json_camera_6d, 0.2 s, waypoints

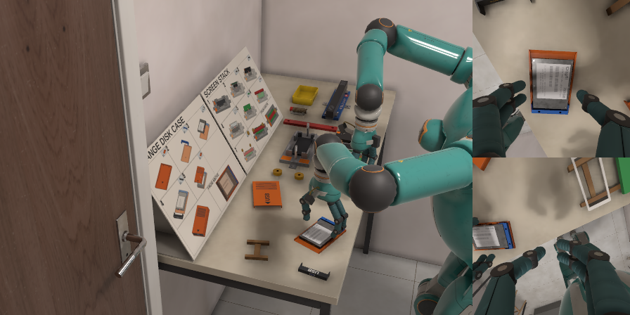R 347 44 1646, 0 86 52, 68 -38 62, 17, tips 0 -18 145, 12 17 147, -12 16 147. L 229 176 1573, 0 86 51, -74 -35 58, 79, tips 0 49 145, 12 -48 147, -12 -48 147. Base. Camera 1010, 0 -86 -52
{"right": {"position": [0.347, 0.044, 1.646], "rotation": [-0.732, -0.351, 0.584, 0.682, -0.381, 0.624], "gripper": 0.017, "thumb": [0.000, -0.018, 0.145], "index": [0.012, 0.017, 0.147], "middle": [-0.012, 0.016, 0.147]}, "left": {"position": [0.229, 0.176, 1.573], "rotation": [-0.677, 0.381, -0.629, -0.736, -0.346, 0.582], "gripper": 0.079, "thumb": [0.000, 0.049, 0.145], "index": [0.012, -0.048, 0.147], "middle": [-0.012, -0.048, 0.147]}, "base": [0.000, 0.000, 0.000]}

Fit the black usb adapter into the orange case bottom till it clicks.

{"right": {"position": [0.346, 0.045, 1.646], "rotation": [-0.727, -0.354, 0.589, 0.687, -0.378, 0.621], "gripper": 0.018, "thumb": [0.000, -0.017, 0.145], "index": [0.012, 0.017, 0.147], "middle": [-0.012, 0.017, 0.147]}, "left": {"position": [0.229, 0.173, 1.571], "rotation": [-0.683, 0.380, -0.624, -0.730, -0.347, 0.589], "gripper": 0.079, "thumb": [0.000, 0.049, 0.146], "index": [0.012, -0.048, 0.147], "middle": [-0.012, -0.047, 0.147]}, "base": [0.000, 0.000, 0.000]}
